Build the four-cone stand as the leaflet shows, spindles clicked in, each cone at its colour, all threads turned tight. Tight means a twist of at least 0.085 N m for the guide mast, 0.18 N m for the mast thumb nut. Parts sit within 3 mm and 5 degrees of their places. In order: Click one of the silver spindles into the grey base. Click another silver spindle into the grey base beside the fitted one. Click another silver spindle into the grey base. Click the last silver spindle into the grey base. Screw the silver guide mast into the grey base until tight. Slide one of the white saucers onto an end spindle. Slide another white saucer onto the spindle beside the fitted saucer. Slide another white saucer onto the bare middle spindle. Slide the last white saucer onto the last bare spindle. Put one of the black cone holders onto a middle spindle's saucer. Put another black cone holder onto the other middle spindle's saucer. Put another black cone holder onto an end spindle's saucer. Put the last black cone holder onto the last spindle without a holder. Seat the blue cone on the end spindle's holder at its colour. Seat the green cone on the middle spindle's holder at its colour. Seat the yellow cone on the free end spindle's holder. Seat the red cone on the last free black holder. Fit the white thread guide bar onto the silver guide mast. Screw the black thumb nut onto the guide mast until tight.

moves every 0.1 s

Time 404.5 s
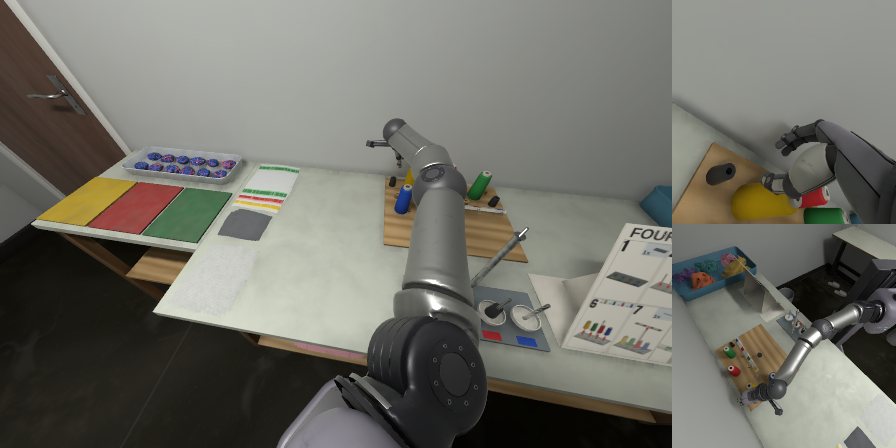C549 R560615426520598507550484585034t512516604i520563606m505563605r492534556e546566327 E455549

R500523499e500527500
R500517499e500523500
R500510498e500515500
hold
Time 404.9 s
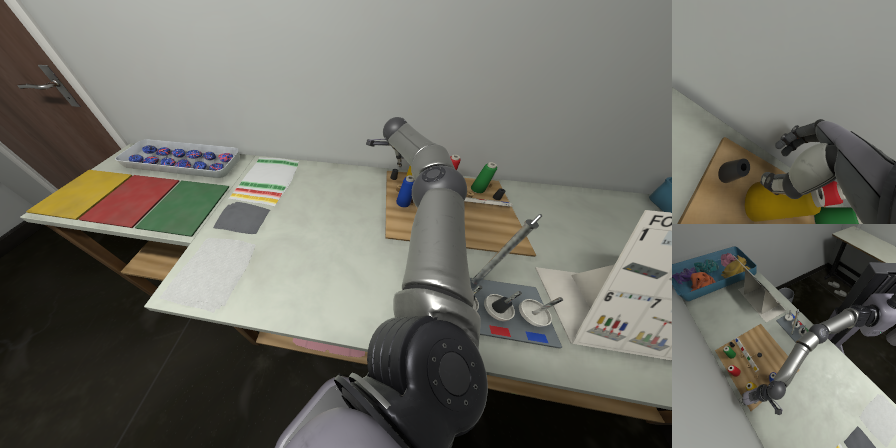C549 R560614426520598507550484585034t512516604i520563606m505563605r492534556e546566327 E455549

hold
hold
hold
R495507499
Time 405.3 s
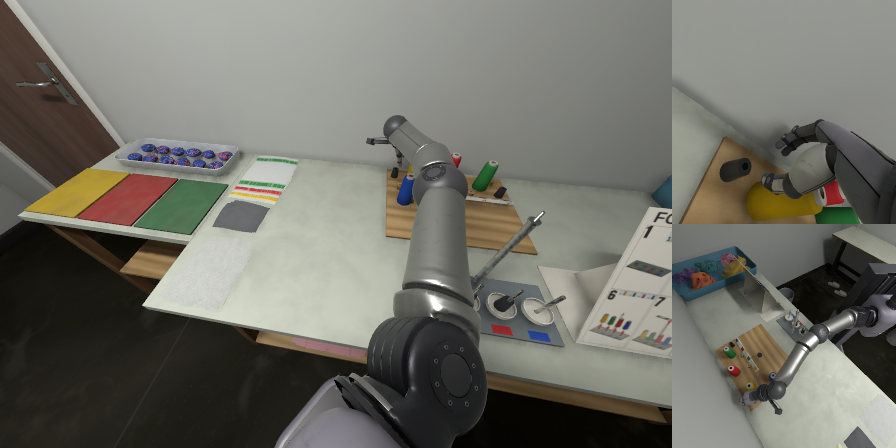C549 R560613426520598507550484585034t512516604i520563606m505563605r492534556e546566327 E455549

R490513499
R487520499
R488522499
R493522498
